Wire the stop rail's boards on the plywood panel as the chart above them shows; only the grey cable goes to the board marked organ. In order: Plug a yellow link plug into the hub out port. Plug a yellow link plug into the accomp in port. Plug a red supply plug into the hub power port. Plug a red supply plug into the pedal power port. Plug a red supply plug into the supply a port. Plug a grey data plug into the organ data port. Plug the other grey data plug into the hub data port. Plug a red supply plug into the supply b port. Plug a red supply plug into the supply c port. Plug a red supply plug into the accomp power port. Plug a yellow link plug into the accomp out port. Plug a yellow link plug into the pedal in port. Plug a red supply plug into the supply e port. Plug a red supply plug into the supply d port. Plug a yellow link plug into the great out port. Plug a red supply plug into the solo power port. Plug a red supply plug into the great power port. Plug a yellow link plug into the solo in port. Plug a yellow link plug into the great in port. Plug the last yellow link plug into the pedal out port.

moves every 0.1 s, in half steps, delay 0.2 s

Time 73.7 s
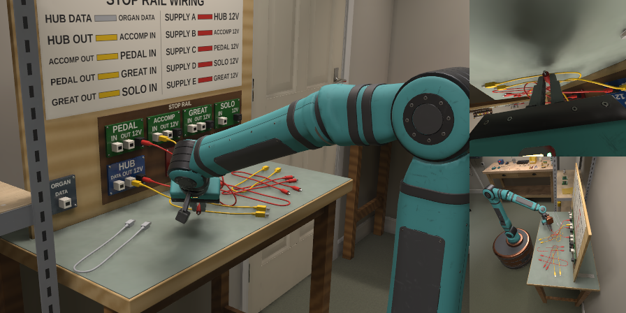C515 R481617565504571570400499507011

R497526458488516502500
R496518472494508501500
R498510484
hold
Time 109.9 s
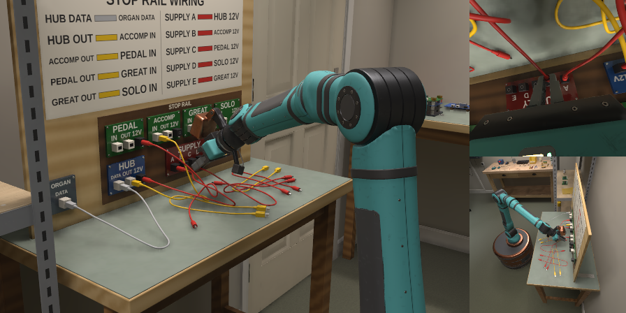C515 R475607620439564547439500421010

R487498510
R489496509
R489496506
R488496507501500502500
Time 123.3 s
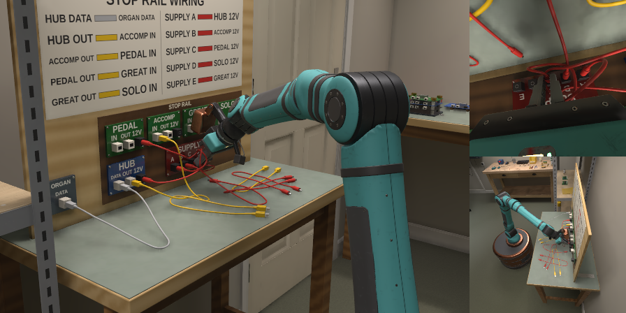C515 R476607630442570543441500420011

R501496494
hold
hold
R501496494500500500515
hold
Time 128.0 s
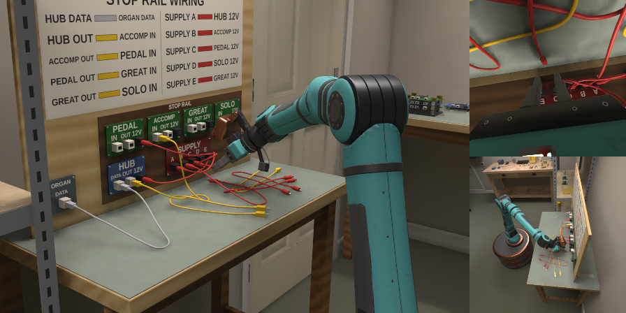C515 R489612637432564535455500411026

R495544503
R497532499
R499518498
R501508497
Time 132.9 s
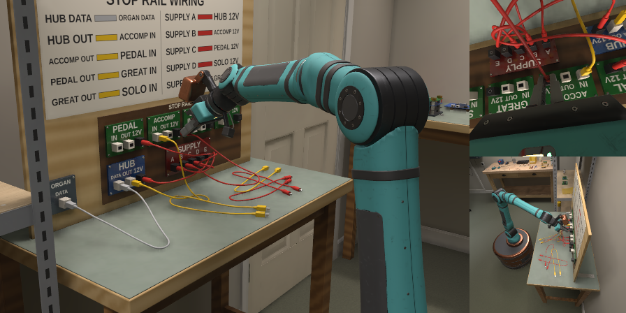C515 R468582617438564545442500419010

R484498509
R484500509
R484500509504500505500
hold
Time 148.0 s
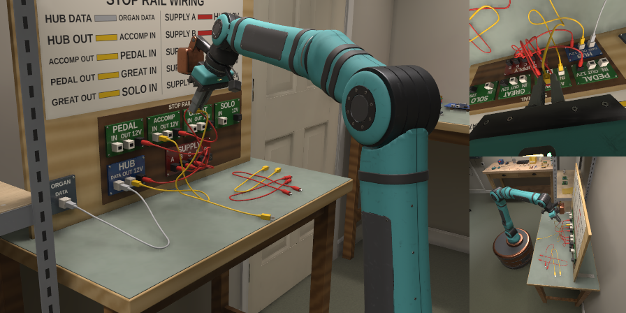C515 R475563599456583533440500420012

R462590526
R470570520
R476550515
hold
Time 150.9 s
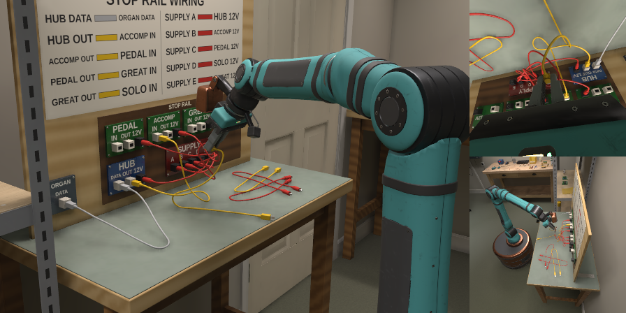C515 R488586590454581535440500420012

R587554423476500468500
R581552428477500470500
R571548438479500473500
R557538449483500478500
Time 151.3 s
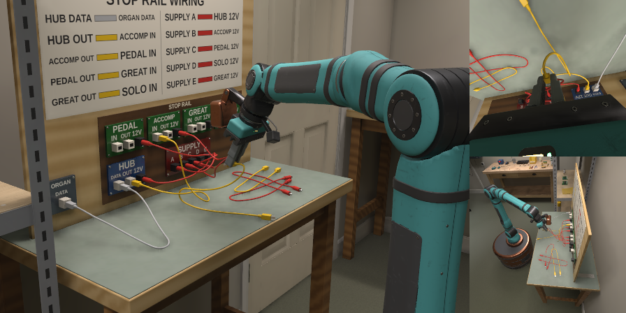C515 R502594578467591525440500420012

R544528462487500482500
R526516475
hold
R507502492
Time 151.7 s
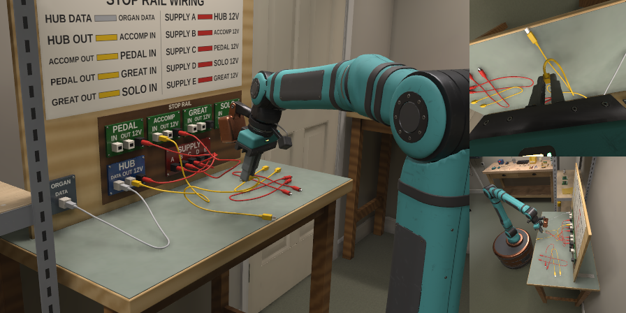C515 R510600571478596517439500420012

hold
hold
hold
hold
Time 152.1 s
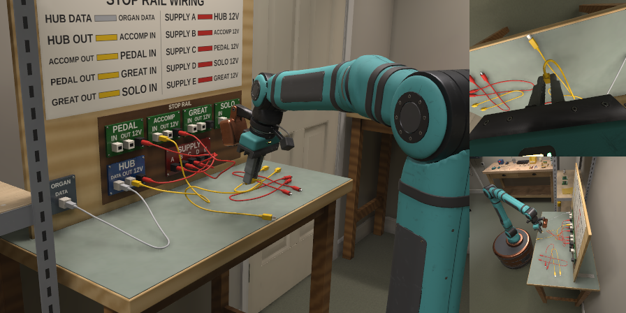C515 R511601570479597516440500420012

hold
hold
hold
hold
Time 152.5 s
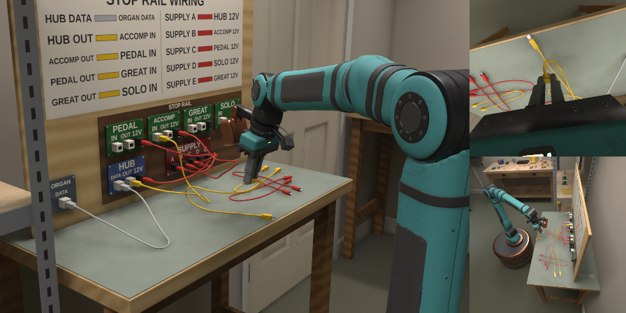C515 R511601570479597516440500420012

hold
R499476496501500502500
R495450494505500506500
R483416498511500514500
R468390504517502522500
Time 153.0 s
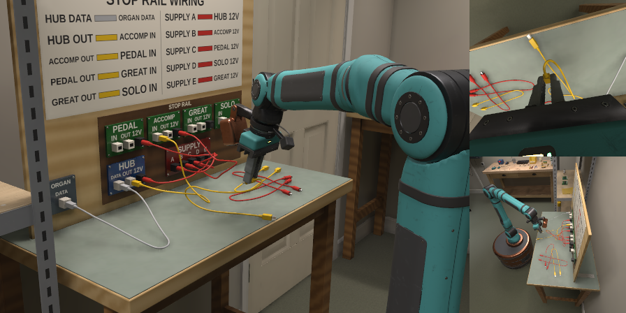C515 R511600570479596516440500420012

R444380525523502527500
R421386545526500531500
R403402567527500532500
R392422583526500533500
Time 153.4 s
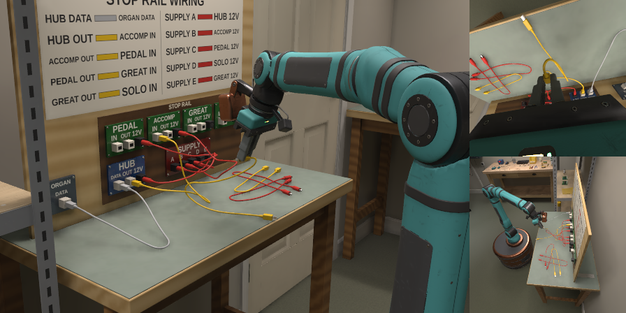C515 R506584572469592524439500421012

R388450594522500529500
R387474600518500524500
R389502601
R395522599
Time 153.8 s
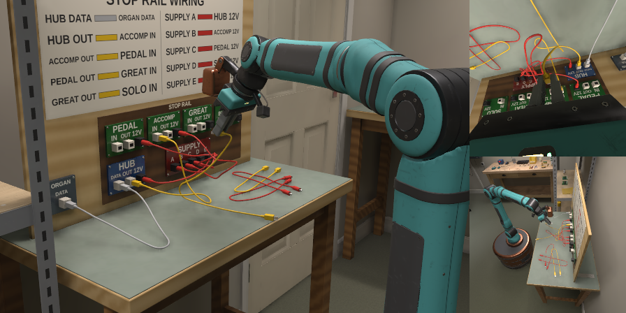C515 R490573584455582535439501421012

R406538588
R422546573
R442542552
R460534533
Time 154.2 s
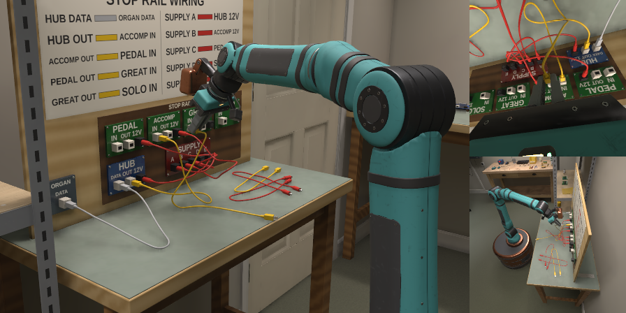C515 R474576599452579538439501421012

R476520518
hold
hold
hold
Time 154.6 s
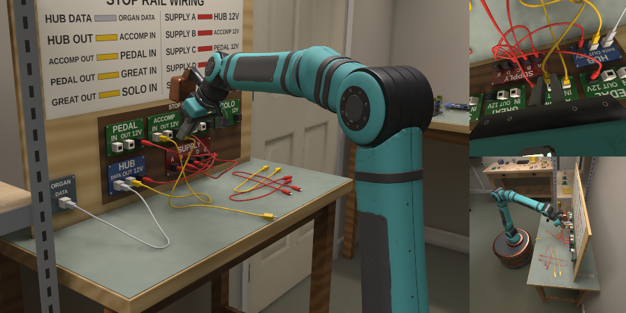C515 R467582605451578538439501421012

hold
hold
hold
hold
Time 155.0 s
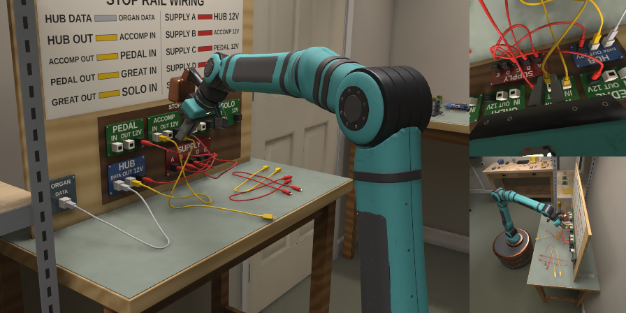C515 R467582606451578538439501421012

hold
hold
hold
hold
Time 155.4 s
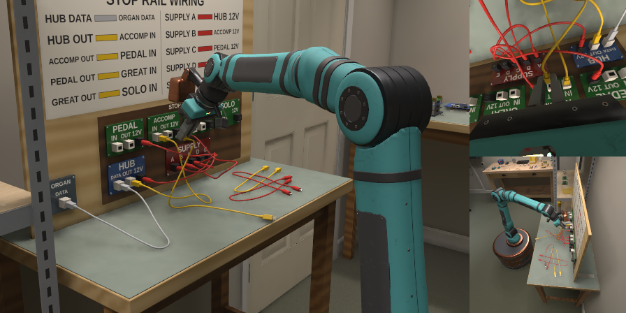C515 R467582606451578538439501421012

hold
hold
hold
hold
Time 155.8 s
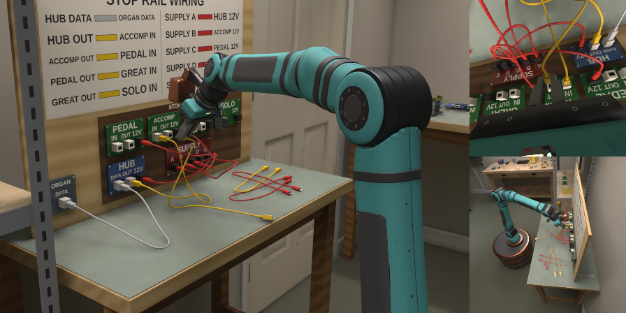C515 R467582606451578538439501421012

R499496498
R489496506
R480496513
R477498516
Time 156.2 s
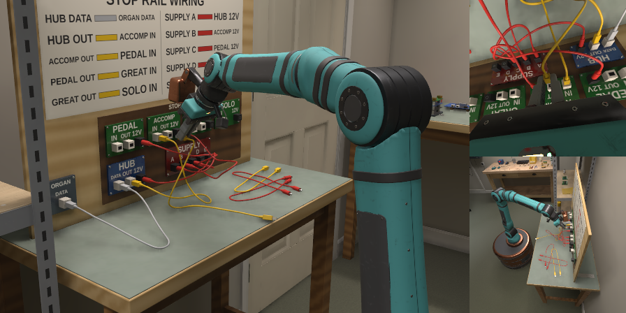C515 R467582606451578538439501421012

R478498514
R481496512
R483496511
R485496509
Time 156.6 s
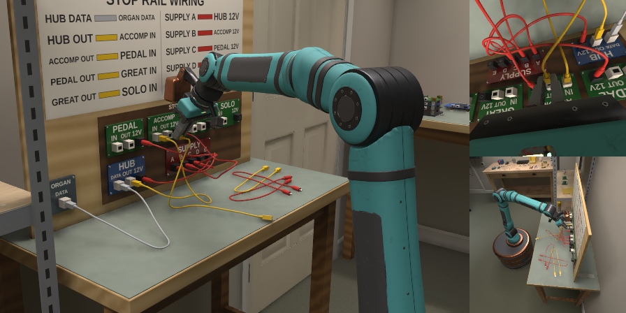C515 R463582608451579538439501421012

R485496509501500502500
R485496509
R485496509502500503500
R485496509504500505500
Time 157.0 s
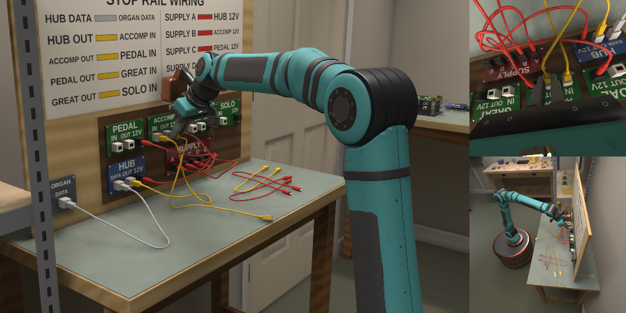C515 R461582610452579538439501421012

R485498509
R488498507
R491498505
R497496500502500503500
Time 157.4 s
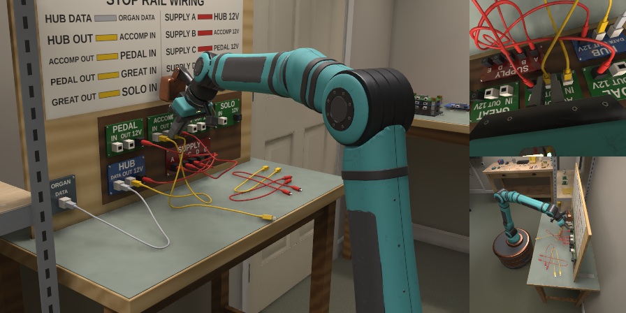C515 R460582611451579538439500421012

R504496495501500502500
R505496494
hold
hold
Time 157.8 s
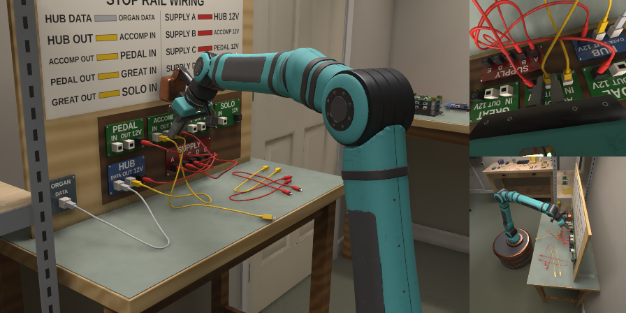C515 R460582611451579538439501421012

hold
R504496492500500500518
hold
R504496495
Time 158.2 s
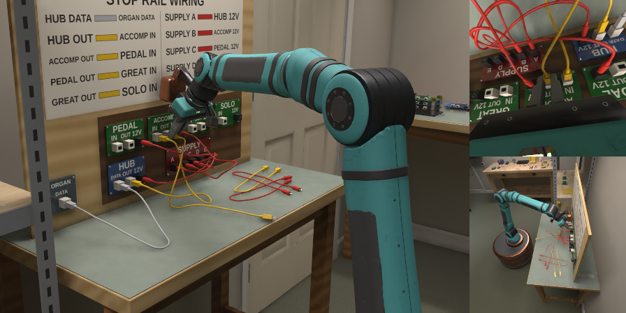C515 R460582611451578538439501421012

hold
R510492493
R523484480
R548472461500502500500
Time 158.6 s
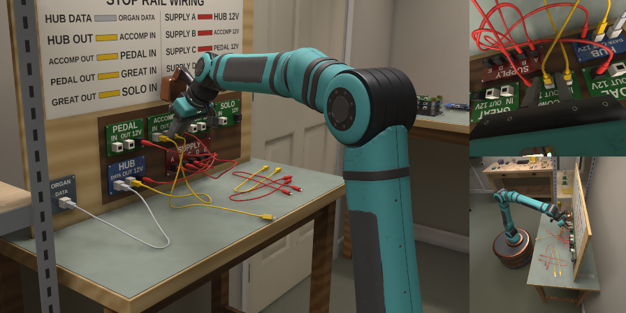C515 R461582610451578538439501421030

R570466441500508500500
R583466434501518502500
R580472437502530503500
R573478447503542503500
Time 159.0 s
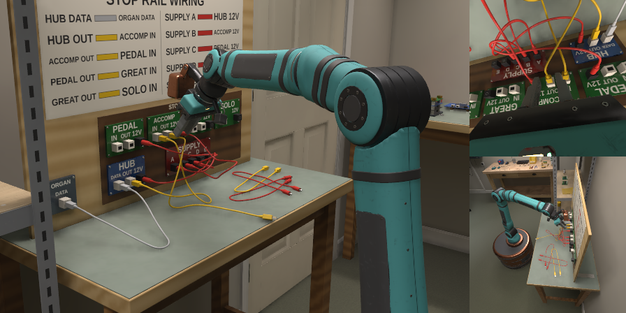C515 R468579605452578539438500422030

R566484454504548502500
R564486456504552501500
R562488456506552502500
R564492456506552502500
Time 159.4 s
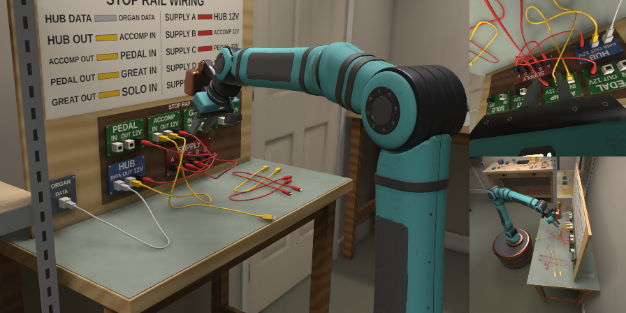C515 R479576597460577550423500437030

R563494458506552502500
R565496458505552503500
R564500457504554502500
R564502456504554501500
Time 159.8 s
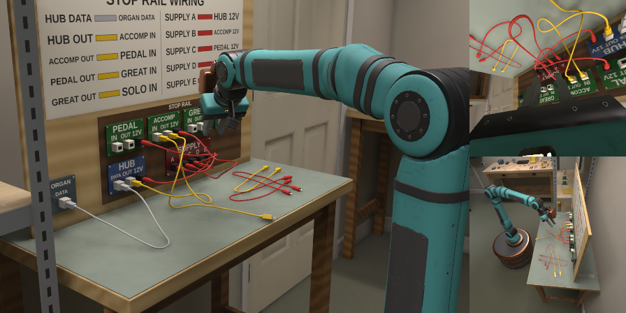C515 R489575590474575561408501460030

R564506455504554499500
R566508456506554499500
R566510456506552499500
R566510456506552501500
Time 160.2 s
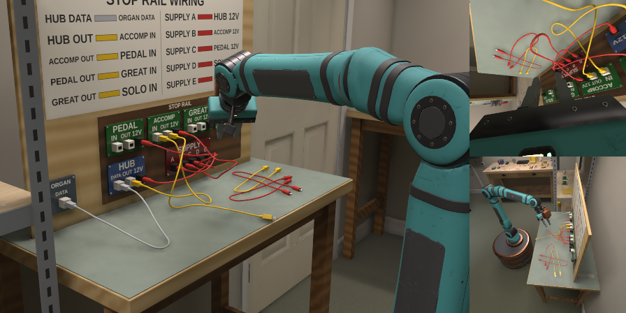C515 R499576584492574567401500488030

R565512455506552500500
R564514455506554500500
R565514454506554497500
R564518453506554497500
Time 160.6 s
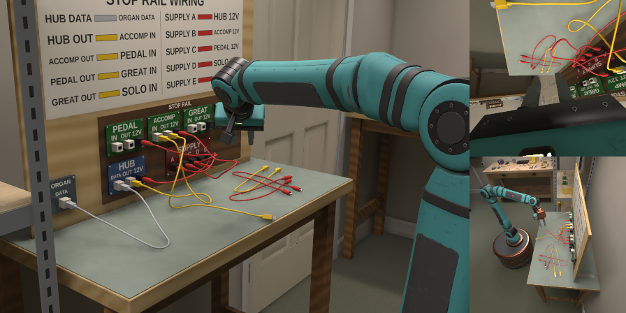C515 R508578577511571569401500515030

R562522454503554497500
R559530456504554499500
R554538457504554498500
R545548461503552496500
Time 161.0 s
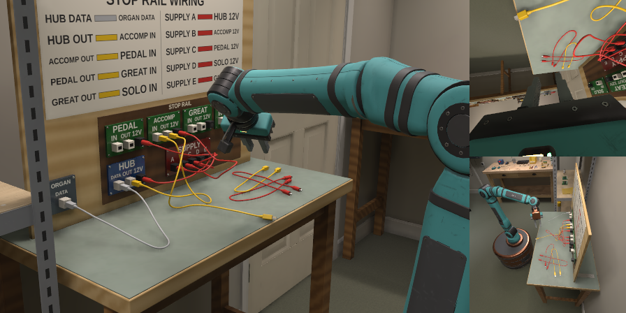C515 R518581571531569565410500543030

R535554469504552495500
R523562477504554495500
R510566487502554496500
R503566492502554496500
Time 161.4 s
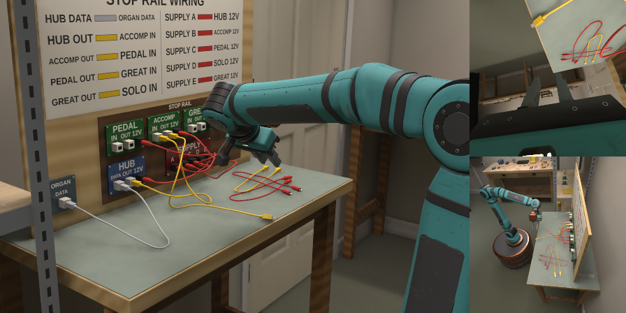C515 R525588565548567556425499566030

R496568496501552496500
R491570498501548496500
R487572501502542497500
R485570505502532497500
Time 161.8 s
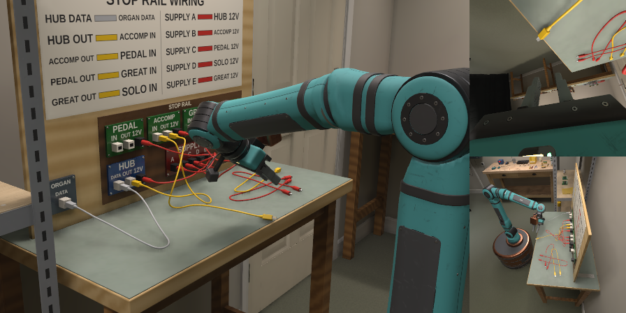C515 R525599564563566541446500584030

R486562506
R488546507
hold
hold
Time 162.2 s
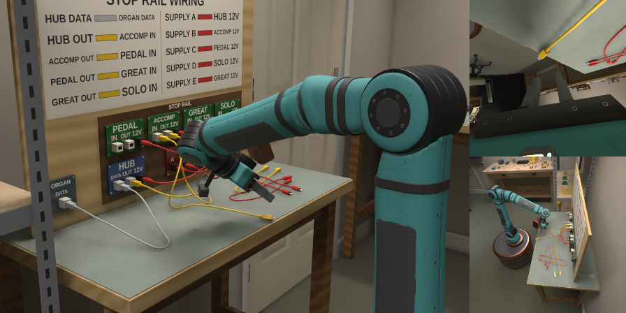C515 R523610565570564531461500592030

hold
hold
hold
R503506499500510500511
R504514500500518500500
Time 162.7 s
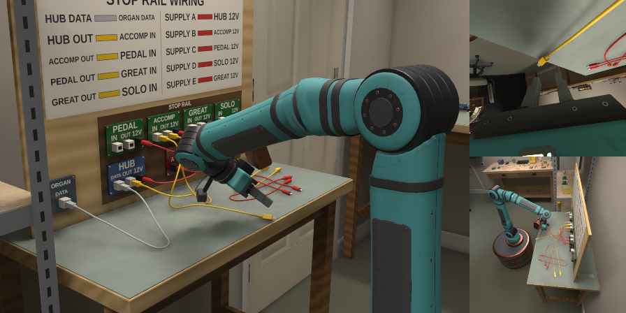C515 R522612566571564530461500592030

R506526500500532500500
R506532500500538500500
R506538500500536500500
R506540500500530500500
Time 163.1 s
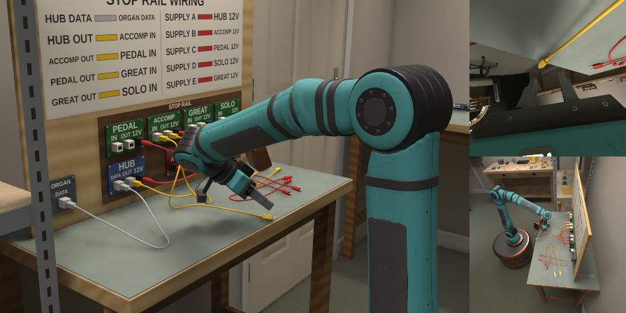C515 R523614566573564525468500595041

R504534499
R502528498
hold
hold
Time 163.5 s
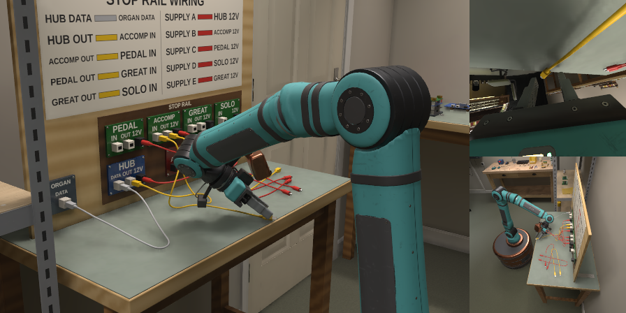C515 R523620566576564512485500599041

hold
hold
hold
R500498498500500500460
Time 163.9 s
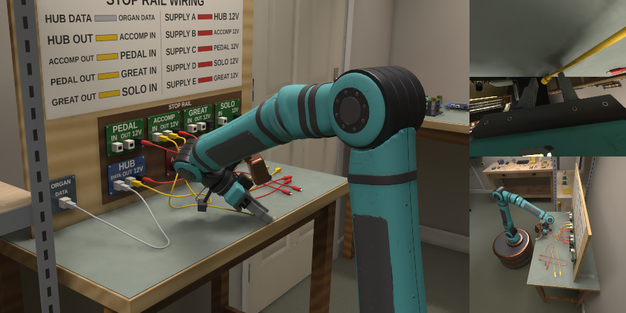C515 R523622566576564511486500599041

hold
hold
hold
hold
hold
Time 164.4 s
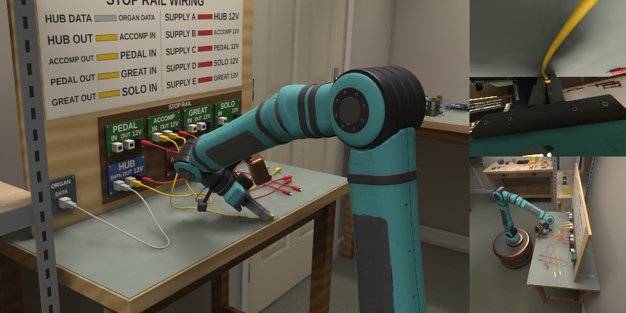C515 R523623566576564511486500599012

R503494496
R501486496
R501478496
R500474498
R500476498
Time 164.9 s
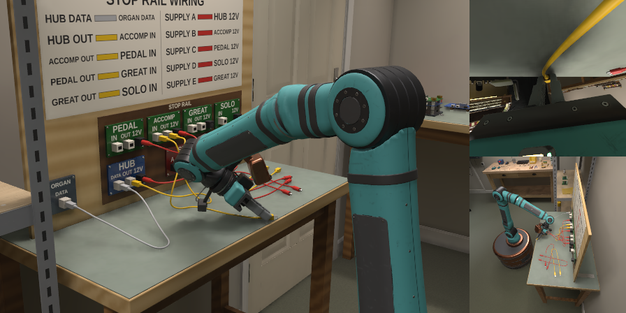C515 R523622566576564511486500599012

hold
hold
hold
hold
